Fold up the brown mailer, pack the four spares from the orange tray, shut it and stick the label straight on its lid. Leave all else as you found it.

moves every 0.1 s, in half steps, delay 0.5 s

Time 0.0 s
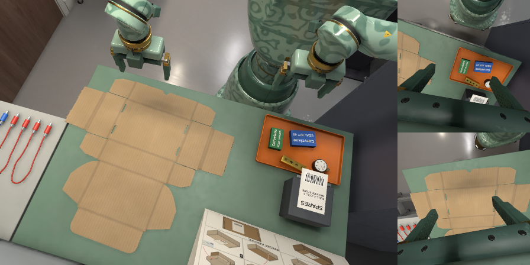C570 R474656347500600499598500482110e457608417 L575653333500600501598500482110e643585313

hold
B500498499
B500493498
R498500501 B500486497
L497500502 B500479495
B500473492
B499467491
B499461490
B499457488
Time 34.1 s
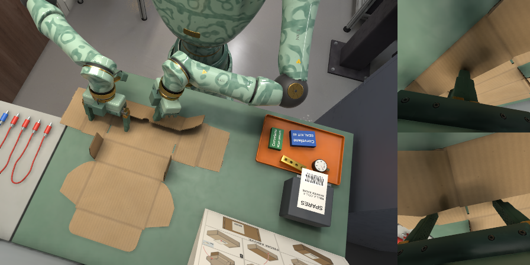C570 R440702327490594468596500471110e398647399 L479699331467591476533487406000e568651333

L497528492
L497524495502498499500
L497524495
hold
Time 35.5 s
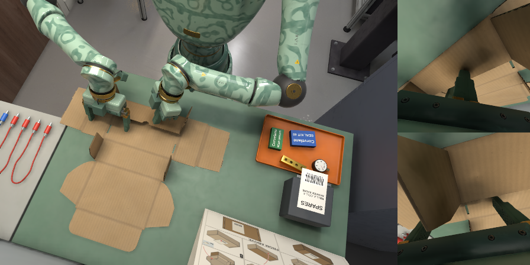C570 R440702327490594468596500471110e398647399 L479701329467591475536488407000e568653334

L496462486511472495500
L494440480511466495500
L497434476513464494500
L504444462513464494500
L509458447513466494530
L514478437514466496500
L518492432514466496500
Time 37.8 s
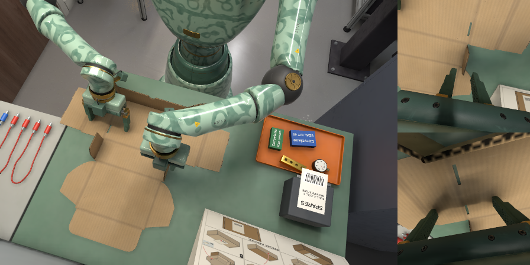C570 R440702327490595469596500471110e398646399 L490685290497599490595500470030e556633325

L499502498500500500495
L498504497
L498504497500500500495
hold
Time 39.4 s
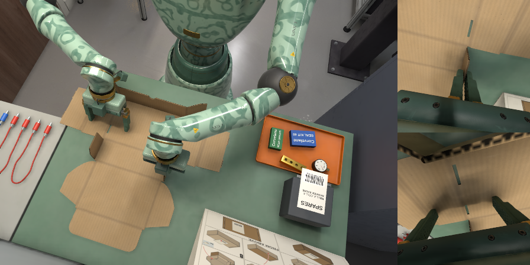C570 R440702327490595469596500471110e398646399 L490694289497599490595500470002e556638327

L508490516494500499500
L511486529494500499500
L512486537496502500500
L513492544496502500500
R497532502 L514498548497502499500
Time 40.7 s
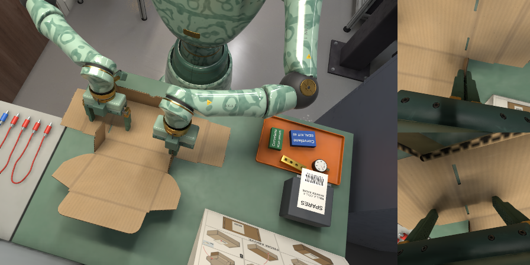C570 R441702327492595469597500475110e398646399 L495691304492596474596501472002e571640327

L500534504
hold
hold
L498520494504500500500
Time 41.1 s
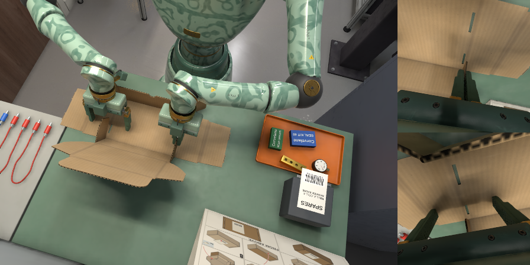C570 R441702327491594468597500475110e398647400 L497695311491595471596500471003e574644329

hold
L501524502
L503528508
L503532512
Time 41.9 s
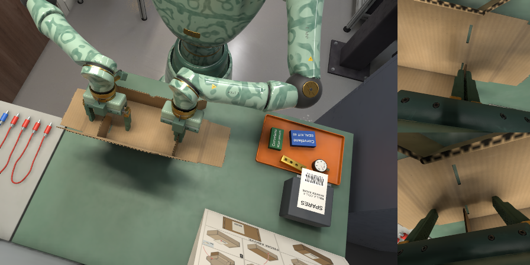C570 R441702327491594468597500474110e398647400 L498699314491595469596500470003e575646330

hold
R495530503504508500460 L497516499504500500490
R497528502504508500460
R497528502503506498460 L500516500
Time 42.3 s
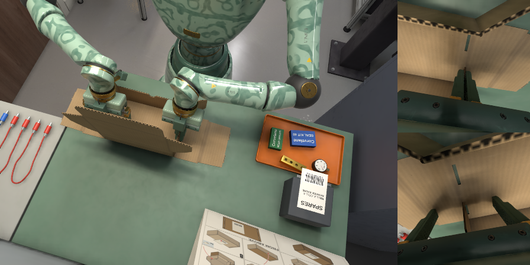C570 R441702327491594468597500474110e398647400 L498701316491595469596500471003e575647331

R492528503503502498460
R492526503503502501460
R500528500502502499465
hold
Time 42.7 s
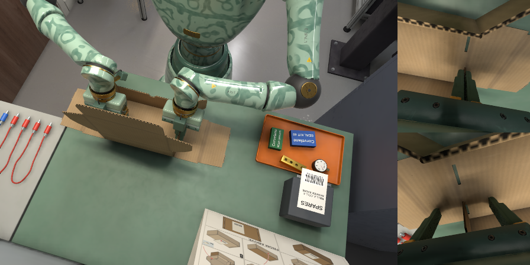C570 R442702327491595469596501473072e399647399 L498702316491595469596500471002e575648331

R497502495500502500506 L500502496500500500500
hold
hold
hold
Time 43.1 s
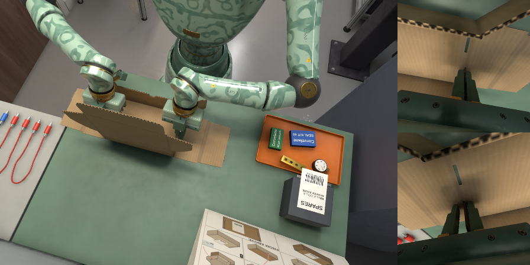C570 R441702328491595469596500472004e398646400 L498702316491595469596499471002e575647331

hold
R501502502502498499491
R503502501502496499500
hold
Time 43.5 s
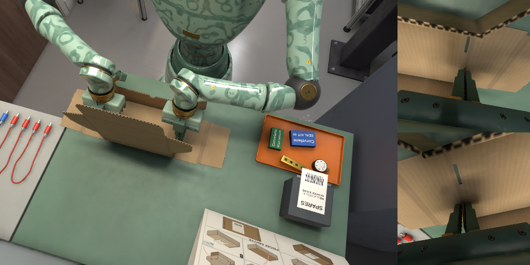C570 R440702327491595469596500472009e398646399 L498702315491595469596499471002e575647330

hold
R497504499
R497508499
R498512501
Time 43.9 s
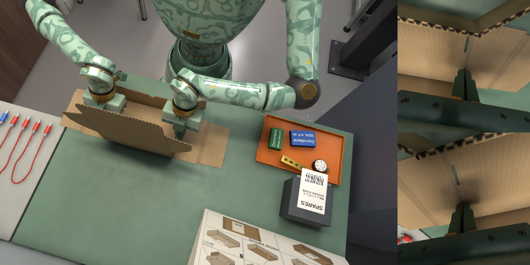C570 R441702327492595470596500474002e398646399 L498702316491595469595499470002e575647331

R498516501
hold
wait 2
R498518501 L500502500500498500520
R498520501 L501496502
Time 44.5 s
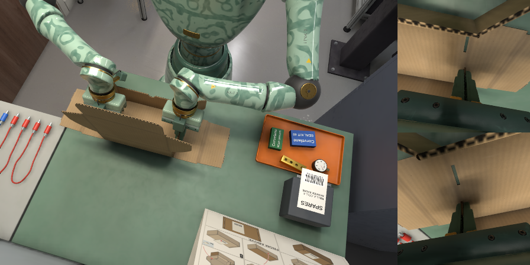C570 R441702327492595469597500474002e398646399 L498702316491594469595499470002e575647331

L504458514
L509422525503498501500
L507424526506486501500
L507446522509472504540
L504464526512466504540
L504478533512464504538
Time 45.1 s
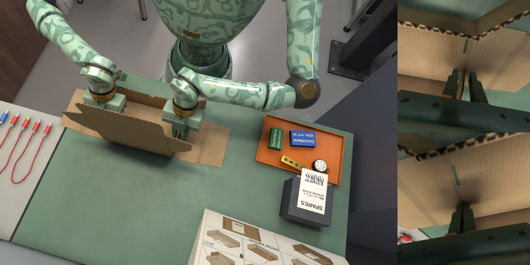C570 R441702327492595469597500474002e398646399 L499701317491594468596499471022e575646330

L504490540512464504500
L505498542513464506500
L504500545513464506500
L505502542512466504500
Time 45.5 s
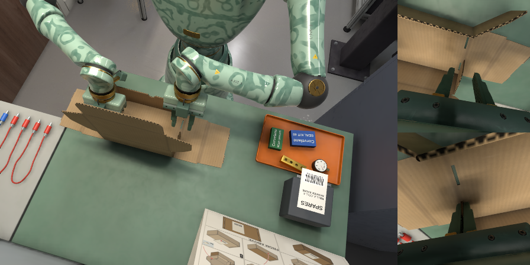C570 R441702327492595469597500474002e398646399 L500686322493595471599503484062e575638326

L504502536511470503500
L502502529509476504500
L499502529509480504500e489430483
L499504532508482502500e465340475
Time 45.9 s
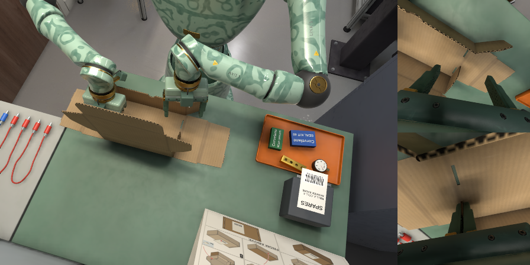C570 R441702327492595469597500474002e398646399 L501684331496597478599507511091e573634325

L501502528508482502500e441286492
L506502525508482502500e420280527
L508500516508480502500e402302562
L506498506506486501500e431374555
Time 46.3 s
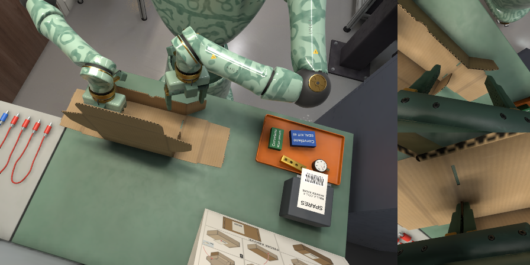C570 R441702327492595469597500474002e398646399 L502684340497599485594508534091e571627323

Le474454526
hold
L501500497
L498502497
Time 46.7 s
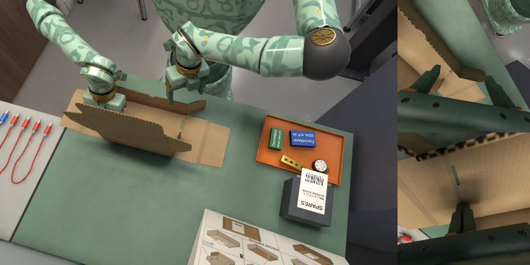C570 R441702327492595469597500474002e398646400 L503685345497599488589509545091e555584327

L490520488502500499500
L483540480
L486552481503500498500
L493556485
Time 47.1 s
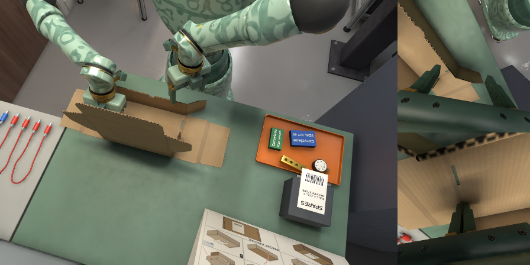C570 R441702327492595469597500474002e398647399 L503684345496599489587509549091e552578331

L505538478
L515512464501500502500
L516496454e544512487
L512494452e551520484
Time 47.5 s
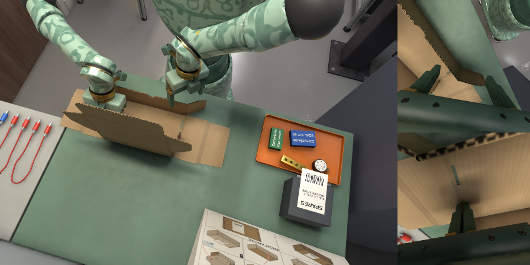C570 R441702327492595469597500474002e398647399 L501690343497599490587507549091e549584329

L506498468e531518490
Le510510496
hold
L497498499500500500469
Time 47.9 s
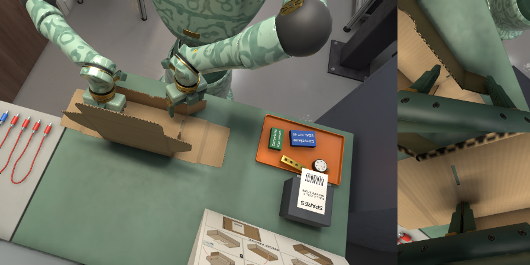C570 R441702327492595469597500474002e398647399 L503696337497600492587506549091e553589326

hold
hold
hold
L500502500500500500480
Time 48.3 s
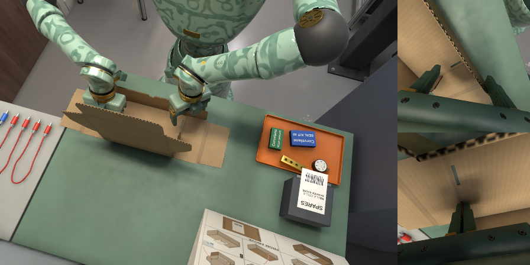C570 R441702327492595469597500474002e398647399 L504696332497600492587506549091e558591324

L514502503e518508495
L533502508500500500488e544514491
L542504511e557520490
L542504511500500500492e552526493
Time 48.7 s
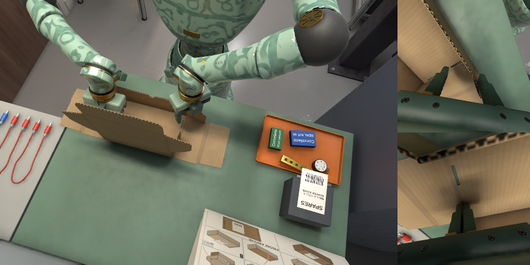C570 R441702327492595469597500474002e398646399 L504695332497600492587506550060e558591324

L526502500e536518496
L508500486500500500493
L497498476
L493500474501500497493
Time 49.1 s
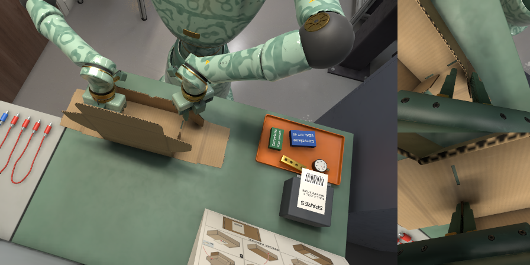C570 R441702327492595469597500474002e398646399 L510696334497600492587507549028e565594323

L485498469501500497493
L483500473501504497500
L482500476500516496500
L482500483500530496500
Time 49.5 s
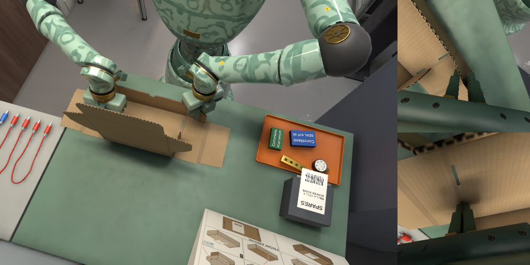C570 R441702327492595469597500474002e399646399 L513696333496600491586508550014e570596323

L482500486498538497495
R496520500503498501500 L482500490498540497500
L480500491498540497500
L480500494498538497500
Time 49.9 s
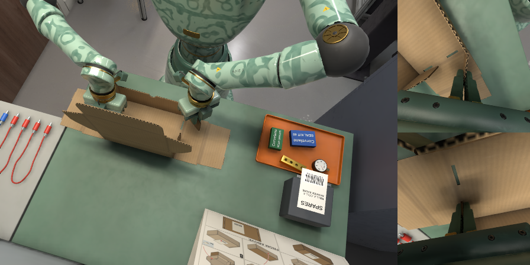C570 R441702327491595469596500473002e399646399 L510695327497600492587507548004e568597322

L478500495498538497500
L479500497498538497500
L477500498496538498500
L477500500496536498500
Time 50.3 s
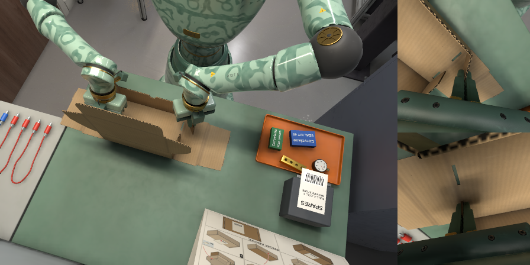C570 R441702327491595469596500473002e399646399 L506695325497600492598504519002e566598322

L477500500496536498500
L477500500499536498500
L475502502499538498500
L476502503499536498500
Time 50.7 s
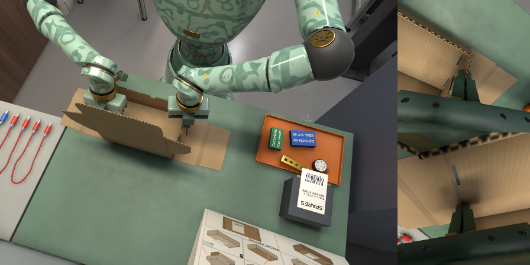C570 R441702327491595469596500473002e399646399 L503695325498600492600502494002e563600322

L477502505499536498500
L475502506502536499500
L475502506502536499500
L476502508502536499500
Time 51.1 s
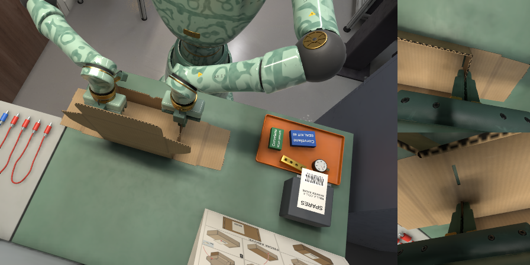C570 R441702327491595469596500473002e399646399 L499695326498600493592499462002e560602322

L476502508503536501500
L478502509503534501500
L479502511503536501500
L479502511503536501500
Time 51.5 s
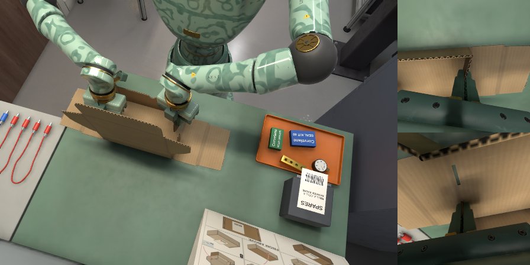C570 R441702327491595469596500474002e399646399 L496695327499600495580497440002e558604322

L480502513504536502500
L480502513504536502500
L482502513504536502500
L482500513504536502500
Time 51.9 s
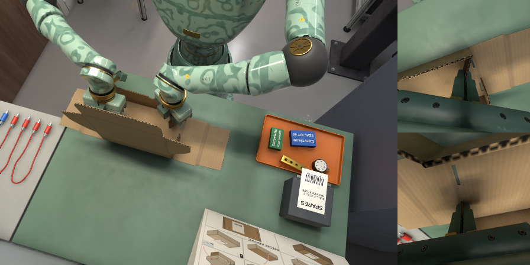C570 R441702327491595469597500474002e398646399 L493696329501600497560498420002e555606322

L484500515505536504500
L486500516505534504500
L488500510503522505500
L489500505500510504514
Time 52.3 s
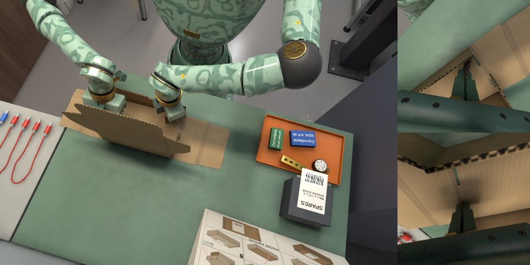C570 R440702327491595469597501474002e398646399 L491696332502600501535500406002e554609323

L490500495500492504512
L495502484501474502517
L507502474498466501500
L515498467496464500514
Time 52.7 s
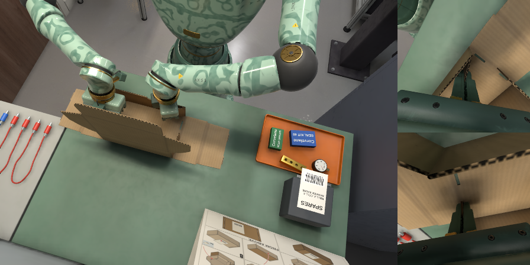C570 R440702327491595469597501474002e398646399 L490696335502600504512503401002e554611323

L523498465494462502500
L531496464495462503500
L541482472498464501500
L546464478500466500500
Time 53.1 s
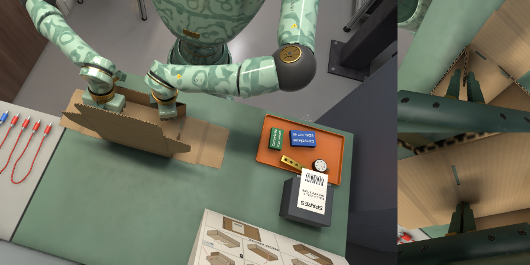C570 R440702327491595469597500474002e398646399 L489696333501600504523503403028e554610323

L541448483500466500500
L534444486502466499500
L540460482502464499500
L553484476502466499460
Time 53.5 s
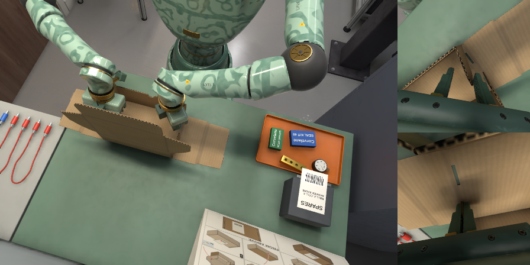C570 R440702327491595469597500474002e398646399 L495695326499600500548500412040e561607322

L563502472502466499500
L565512471500466500500e552492507
L564520474500464500500e555500508
L562528475500466500500e548508508
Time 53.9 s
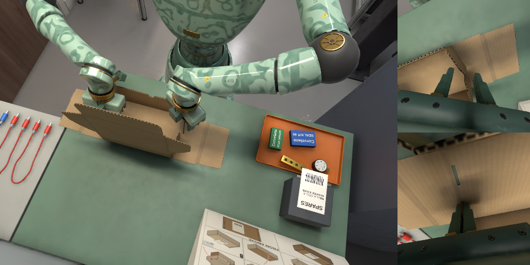C570 R440702327491595469597500474002e398646399 L505684322499600500572500430040e571598322

L560534479502466499500e545518507
L558538480502468499500e550532509
L563546479500476500500e558546513
L566554477500488500500
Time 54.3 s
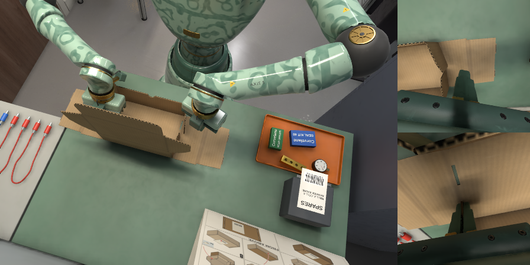C570 R440702327491595469597500474002e398646399 L517685317499600500585501448000e583597324

L552558481500496500500
L532558487
L513542494
L503522498
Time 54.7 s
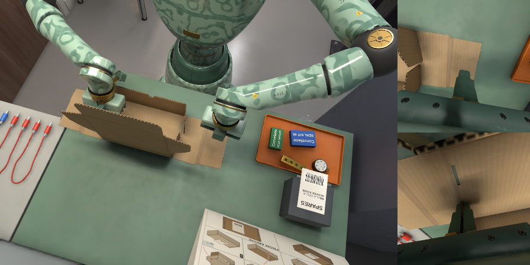C570 R440702327491595469597500474002e398646399 L531693313500600500596501470000e595604326

L499512498
L499510498
L499512498
hold
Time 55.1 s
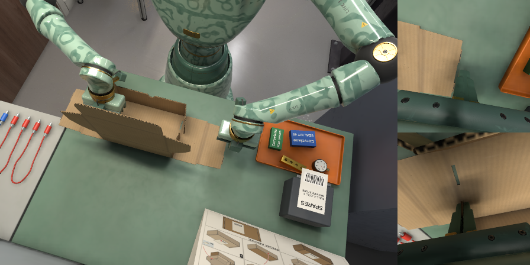C570 R440702327491595469597500474002e398646399 L541705310500600500596500474000e599611327

hold
L492508498
L485506498
L477504498
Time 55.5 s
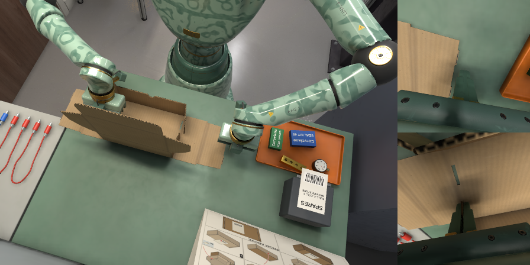C570 R440702327491595469597500474002e399646399 L541706310500600500596500473000e599611327

L475502497
L482502497
hold
hold
L493496497499498503500
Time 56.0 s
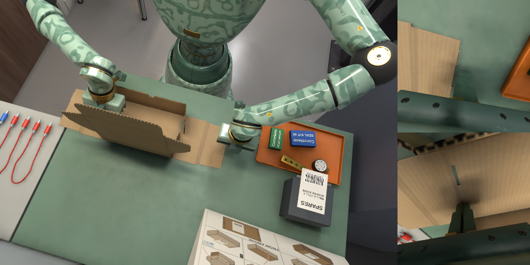C570 R440702327491595469597501474002e398646399 L539706310501600500596500474000e597611326

L492488498502498506500
L492480498503500512500
L491476501503500519500
L488474503505500527500
